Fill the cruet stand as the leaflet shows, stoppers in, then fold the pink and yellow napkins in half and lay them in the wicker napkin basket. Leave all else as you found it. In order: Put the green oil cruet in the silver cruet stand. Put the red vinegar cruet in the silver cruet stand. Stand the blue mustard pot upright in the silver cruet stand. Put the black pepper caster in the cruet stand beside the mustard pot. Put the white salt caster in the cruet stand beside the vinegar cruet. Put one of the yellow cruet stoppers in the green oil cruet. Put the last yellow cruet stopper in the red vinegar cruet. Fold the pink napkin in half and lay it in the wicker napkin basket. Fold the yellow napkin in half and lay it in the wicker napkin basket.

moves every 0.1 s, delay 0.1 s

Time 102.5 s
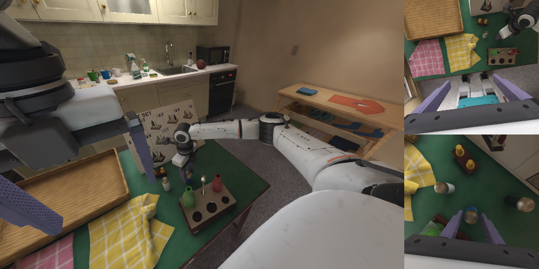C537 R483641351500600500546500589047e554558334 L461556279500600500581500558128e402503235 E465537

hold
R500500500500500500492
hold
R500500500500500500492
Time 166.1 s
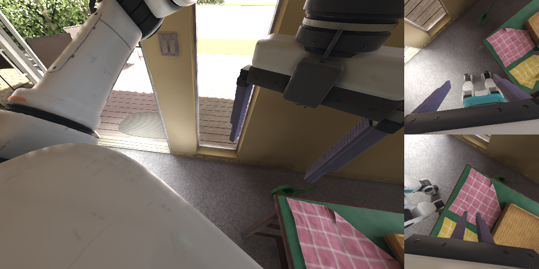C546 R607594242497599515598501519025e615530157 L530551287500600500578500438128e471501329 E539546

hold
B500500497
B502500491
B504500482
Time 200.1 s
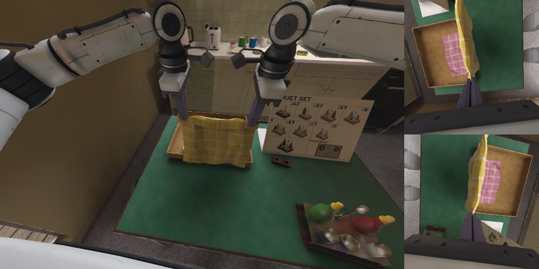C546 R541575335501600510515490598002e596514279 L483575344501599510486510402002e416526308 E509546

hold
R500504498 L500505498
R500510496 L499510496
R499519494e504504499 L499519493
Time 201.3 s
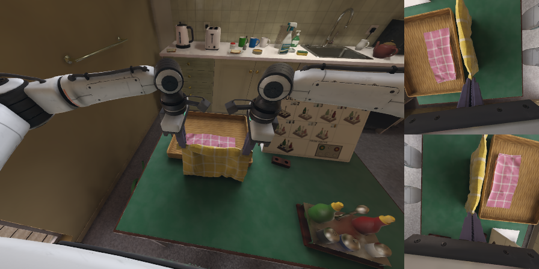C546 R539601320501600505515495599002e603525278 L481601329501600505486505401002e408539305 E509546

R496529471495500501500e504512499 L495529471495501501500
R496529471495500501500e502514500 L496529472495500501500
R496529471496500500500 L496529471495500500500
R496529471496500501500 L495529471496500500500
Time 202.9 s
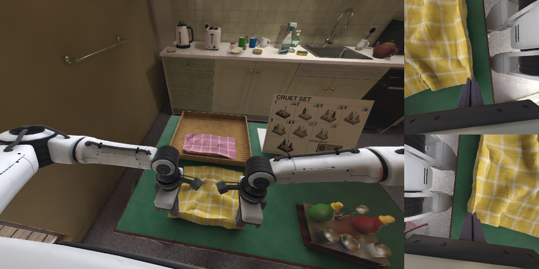C546 R532642274497597477514523596002e603549277 L474641283497597477486477404002e403561298 E509546

R499510494 L499510494
R500506499 L500505499
hold
hold
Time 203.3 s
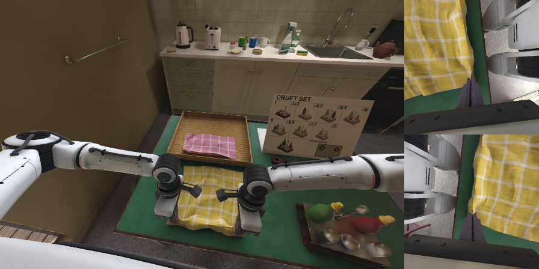C546 R532645272496597475514525596002e603551277 L474645280496597475486475404002e403563297 E509546

R500500500500500500523 L500500500500500500523
hold
hold
hold
hold
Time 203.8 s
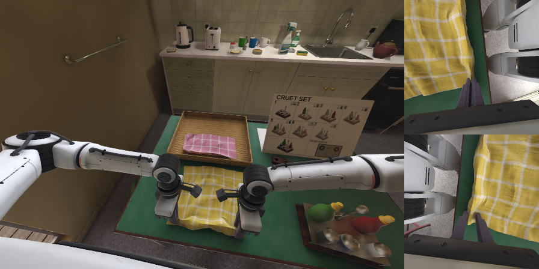C546 R532645272496597475514525596025e603551277 L474645280496597475486475404025e403563297 E509546

hold
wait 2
R500495500 L500496500
R500490501 L500491501
R501484506502500499500 L502484506502500500500
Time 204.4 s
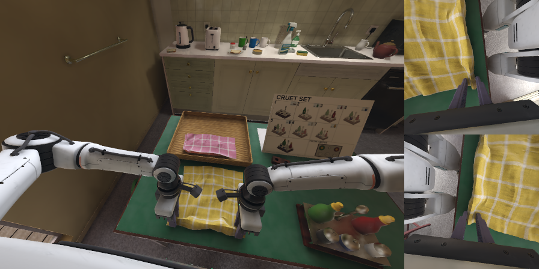C546 R532644272496597475514525596025e603549277 L474644280496597475486475404025e403562297 E509546

R503481513504499499500 L504480512504500499500e502486506
R506488528508499499500 L508488526509499499500
R509499541512499498513e499490502 L511499539513499498513
R509504541513499498500e499491502 L512504539512499498500
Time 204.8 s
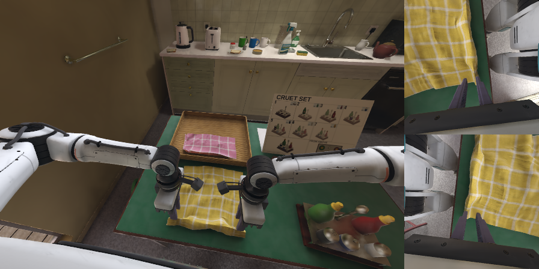C546 R534638281498599485514516598025e604544277 L477638289498599485487485402025e404558300 E509546

R507504535511499499500 L510504533510499499500
R505503524508500499500 L506504522508500499500
R503502514505500499500 L504502513505500499500
R501501506 L501501506
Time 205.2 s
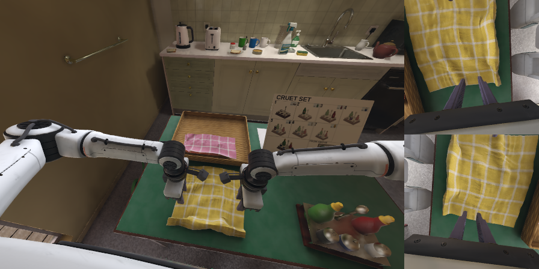C546 R537640294500600499513501599038e604543277 L480640301500600499487499401038e407558301 E509546

hold
L500500500
hold
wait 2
R500505501 L500505501
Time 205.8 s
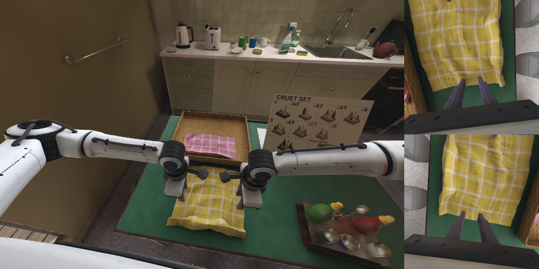C546 R537640295500600500513500599038e604543277 L480640302500600500487500401038e407558301 E509546

R500510502500501500500 L500510502
R500514501 L501514502500501500500
R500516500 L501516502
R500513501 L500513501
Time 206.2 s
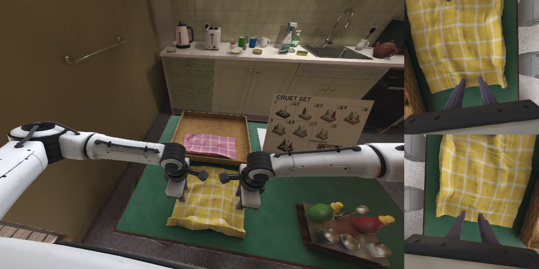C546 R537645295500600500514500599038e603547278 L481645303500600500486500401038e408561301 E509546

R500509500 L500509501
R500504500
L500503500
hold
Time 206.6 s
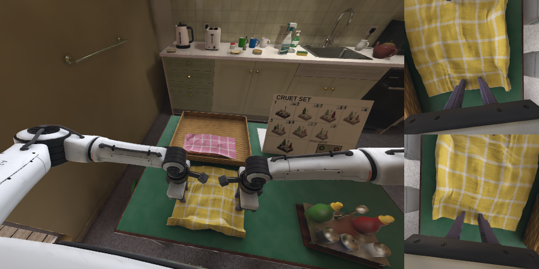C546 R537648296500600500514500599038e602548278 L481647304500600500487500401038e408561301 E509546

hold
R499502500500500500490 L500503500500500500490
R499502500500500500490 L499503500500500500490
R498502500500500501490 L499503500500500500490
L498503500500500500490
R498502500500500500490 L498503500500500500490
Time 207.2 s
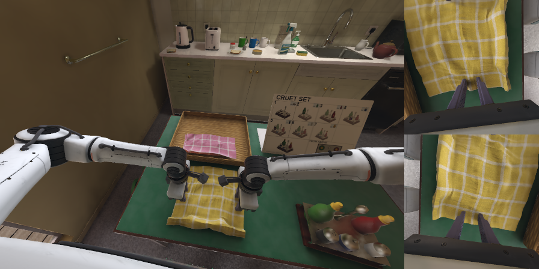C546 R536648296500600500513500599028e602548278 L481647304500600500487500401029e408561301 E509546

R499502501500500500490 L497503500500500500490
R498502501500500500490
R498502500500501500491 L497503501500500500490
R498502500500501501491 L497503500500500500490
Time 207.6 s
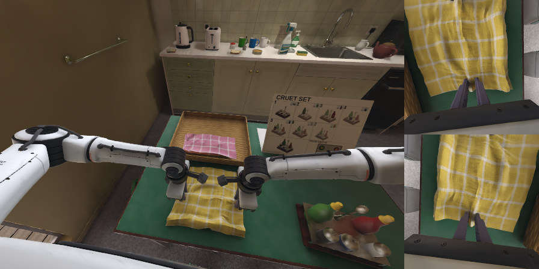C546 R536648296501600500513500599011e601548279 L480647304500600501487501401018e407561300 E509546

R499501500500500501495 L496503500499500501491
R499501500500500500495 L497502500499500501495
R499500500500500500500 L497501500
R499499500 L498500499
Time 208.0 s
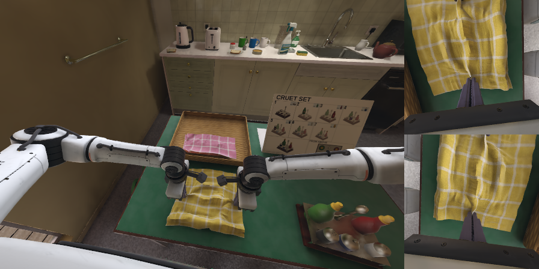C546 R536648296501600500514500599002e601548279 L480647304500600500486500401002e407561300 E509546

R500498500
R500497501 L499498500
R500497501 L500497500
hold
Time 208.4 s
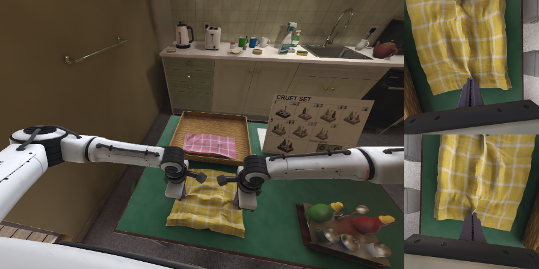C546 R535647296500600500514500599002e601548278 L479647303500600500486500401002e407561300 E509546

hold
hold
hold
R500496500 L500496500
R500491500 L500490500
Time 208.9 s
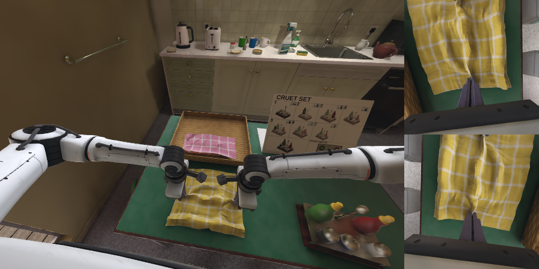C546 R536646296500600500514500599002e602547278 L479646303500600500486500401002e407560300 E509546

R500483500 L499483501
R500476501e504483500 L499476502
R500467503 L499467504
R500460505 L497461504
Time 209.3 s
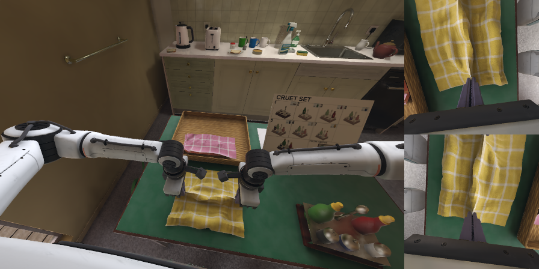C546 R536637296500600500514500599002e603541278 L479637304500600500487500401002e405556301 E509546

R501457505 L497457505e494477503
R501455506 L498455507e497475504
R500456511 L499455512e497477503
R501459517 L499459518e500479503
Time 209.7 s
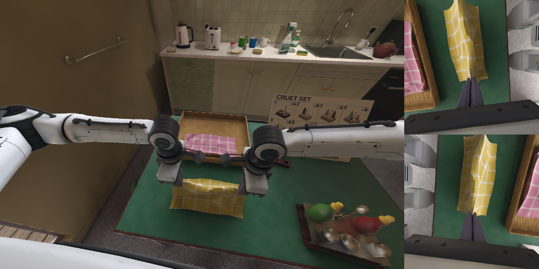C546 R536618299500600500514500599002e605530277 L478618307500600500486500401002e403545302 E509546

R502467527 L500467527
R502475535 L501475534
R502483535 L502483535
R502489529 L502489530
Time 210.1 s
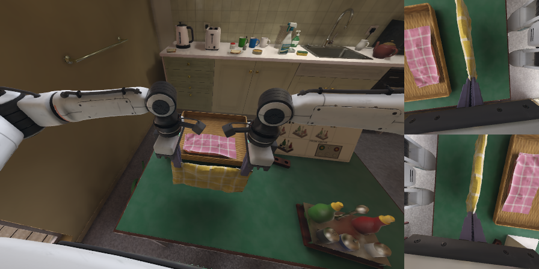C546 R536604312500600499514501599002e602526278 L478604319500600499487499401002e405539304 E509546

R502494520 L501493521
R501497513 L501497512
R500499506 L501499505
Re499496500 L500500502501500500500
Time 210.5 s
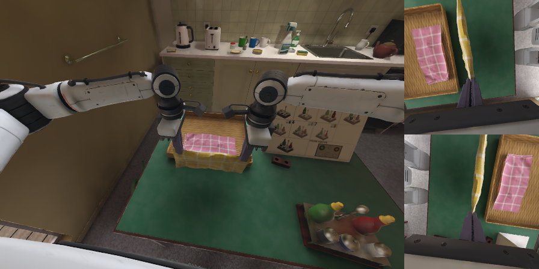C546 R537601319500600499514501599002e600526280 L479601327500600499486499401002e407539305 E509546

hold
R500500500501500500500
hold
hold
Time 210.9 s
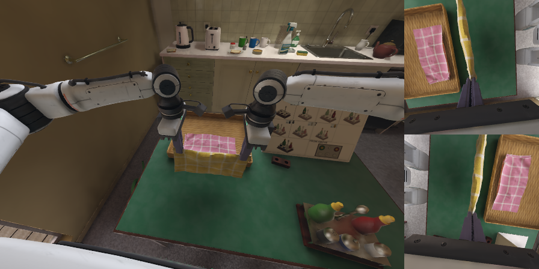C546 R537602320500600500514500599002e600525279 L479601328500600500486500401002e407539305 E509546

hold
hold
hold
hold
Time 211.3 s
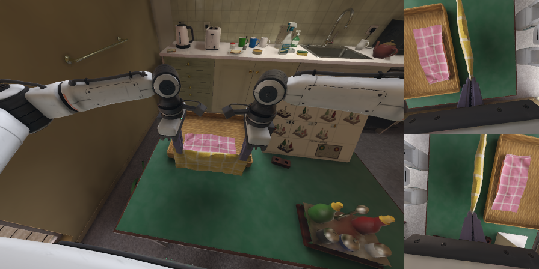C546 R537602320500600500514500599002e600525279 L479602328500600500486500401002e407539305 E509546

R500500505501500500500 L501500505501500500500
R501500511502500499500 L501500511502500500500
R502500521504500499500 L502500521504500499500
R503500531507500499500 L503500531506500499500
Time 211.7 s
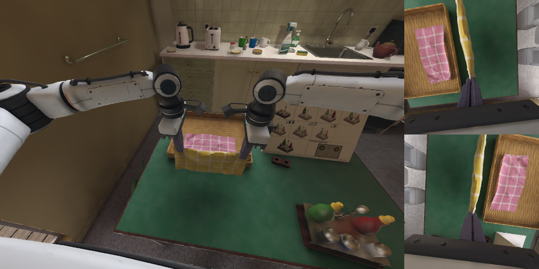C546 R537601323501600502514498599002e599525280 L479602331500600502486502401002e408539305 E509546

R504500542509500499500 L505500541507500499500
R505500549511500499500e488500507 L506500549509500499500e513496505
R506500553512500499500e486500508 L505500554510500499500
R506500555512500498500e485503508 L506499556511500498500
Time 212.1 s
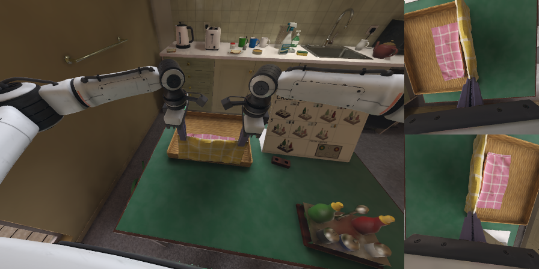C546 R539602342502599516514484598002e594525283 L481602350502599513487513402002e414538307 E509546

R506500556512500498500e483507509 L506500556511500498500
R505500557513500498500e481506509 L506500556511500498500
R505500556513500499500 L506500556511500499500
R506500556513500499500 L506500556511500499500
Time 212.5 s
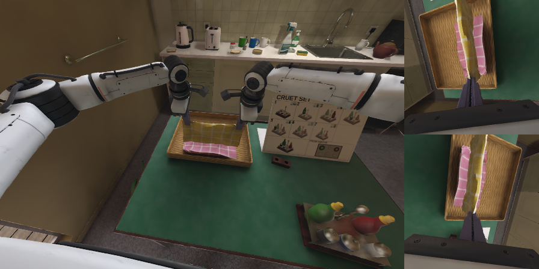C546 R542602366505594533513467593002e585529287 L484602374504596528487528405002e423539310 E509546

R506500556513500498500 L506500556512500498500
R505501555514500498500 L506501555512500498500
R504504549516500498500 L505504549513500498500
R505507542518500498500e487511503 L506507542514500498500
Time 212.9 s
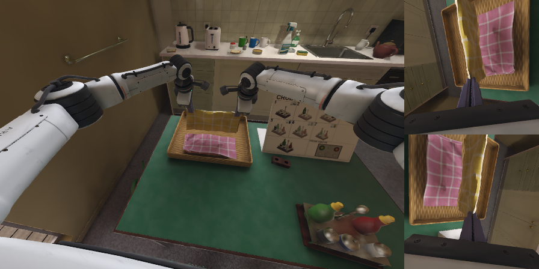C546 R544602390507586550512450586002e574536291 L486602398506590542488543410002e435541311 E509546

R505510535519500498500e494512501 L505510534514500498500
R503512528519500498500 L504512528514500498500
R502514522518500498500 L503513523514500498500
R501514517516500498500 L503514518512500498500e501511499
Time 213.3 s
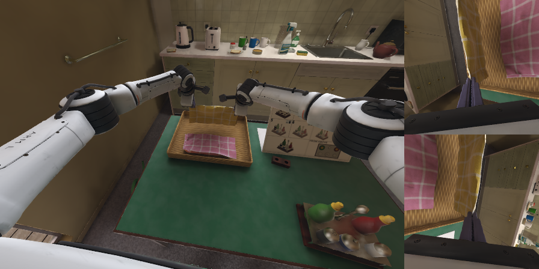C546 R546607404510570571510428569002e572541291 L488607412508580559489560421002e439547311 E509546

R499517507511499499500 L502517507508500499500e496509497
R498520497 L501519496505500499500e490510498
R499520486498500500500 L498519487501500500500e486509498
R498518479494500500500 L496519480497500501500e485505498
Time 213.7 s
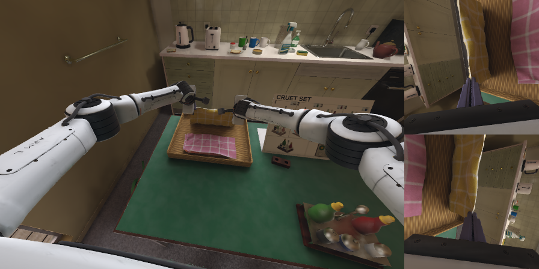C546 R546615406510560579508420560002e572547290 L488615414509573568490568427002e435551310 E509546

R497518476491500501500 L496518476495500501500
R497518476491500501500 L497519475495501500500
R497519476491500501500 L496521475495500500500
R496522474491500501500 L496522474495500501500
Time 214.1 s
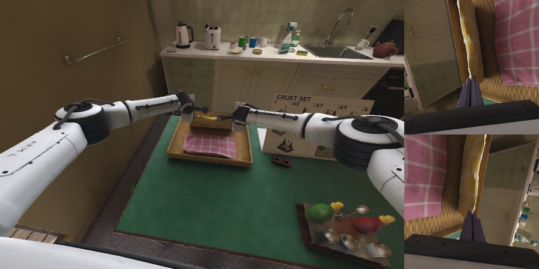C546 R545623395510569571509428569002e577546290 L487623403509577563490563423002e428553309 E509546

R497522474491500501500 L497521474495500501500
R497522474491500501500e504500499 L497522474495500501500
R496522474491501501500 L496522475496500501500
R496521475492501501500 L496521476496500500500
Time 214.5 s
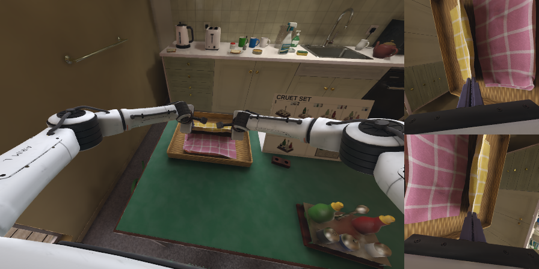C546 R543633384509579561510438578002e579547289 L485633392508582557489558419002e424557307 E509546

R497518479493500501500 L497518479496500500500
R499514484494500501500 L498514484496500501500
R498510488496500501500 L499511487
R498508491497500501500 L499507491498500500500
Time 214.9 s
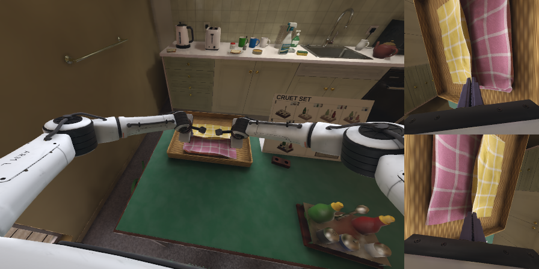C546 R542640375508584553512446583002e580549288 L484640384507585553488553416002e421559306 E509546

L499504496
R500501499499500500500
hold
hold
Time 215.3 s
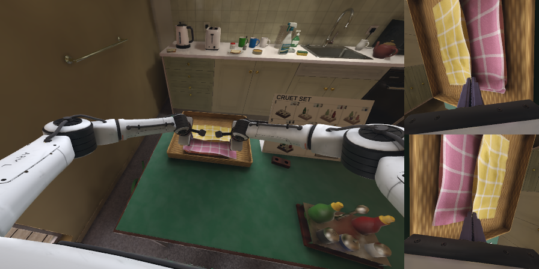C546 R542641374507585552512448585002e581550288 L484642382507585552489552415002e421560306 E509546

R500500500500500500518 L500500500500500500518
hold
hold
hold
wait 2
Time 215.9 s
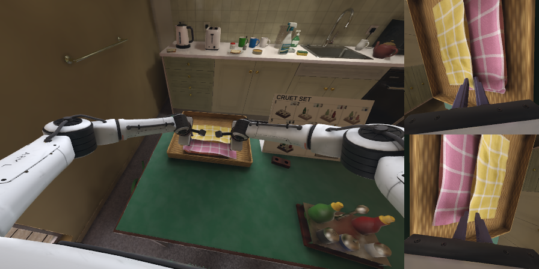C546 R542641374507585552512448585020e580550288 L484642382507585552489552415020e421560306 E509546

hold
hold
R500496498 L500496497
R499491495 L499491494
R499483490 L498483491e489489500
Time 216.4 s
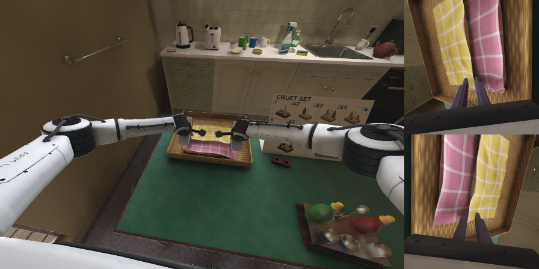C546 R542640373507585551512448585020e582548288 L483640381507585552489552416020e419559306 E509546

R498476485 L498476486e486485500
R497472478498500500500 L497472478498500500500e483483499
R496471472496500500518 L496470471496500501518
R495474462492500501500e516476495 L494474462491500502500
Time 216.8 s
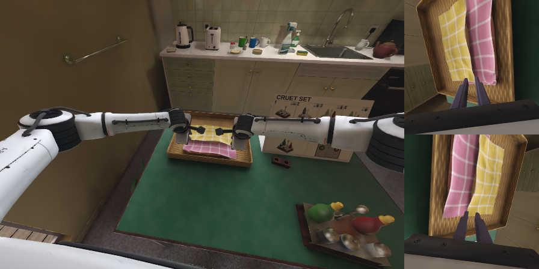C546 R540628363507587550512450586020e589540286 L482628371507586550488550414020e412552305 E509546

R494478454487500502500e514477494 L493478455487500502500e492491499
R493481451485500502500e512481494 L493481451485500502500e487485497
R492483452485500502500e509486495 L493483452485500502500
R494486458486500501500e508489495 L494486458487500502500
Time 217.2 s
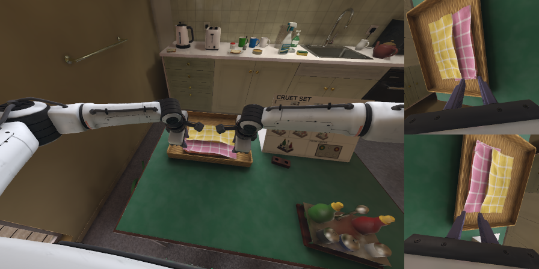C546 R537619343504595532513468594038e595531283 L479619351504595532487532406038e406545304 E509546

R495489467489500501500e506492496 L495489466489500501500
R497493477492500501500e503496498 L496493477492500501500
R497495486495500501500e501496499 L498495487495500501500
R499499493 L500499493
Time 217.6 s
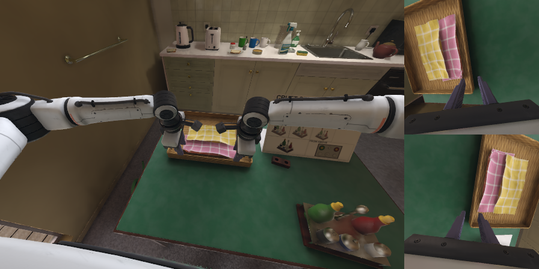C546 R536615332503598521514479597038e596528282 L477615340503598521487521403038e404543303 E509546

R500500498
hold
hold
hold
